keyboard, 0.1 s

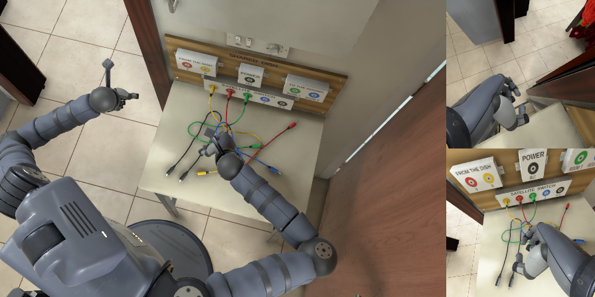R -53 1220 415, -65 74 17, 58 34 74, 10, tips 17 29 106, 18 65 108, 6 43 75, -10 40 66, -21 39 60. L -302 1245 597, 59 75 30, 80 -51 -32, 11, tips 17 -29 107, 17 -65 108, 7 -43 74, -10 -40 66, -21 -39 59. Base. Camera 1368, 0 95 31, 100 0 0

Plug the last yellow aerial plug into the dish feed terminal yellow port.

R> a1 f1 s11 i1 q3 l1 L> x1
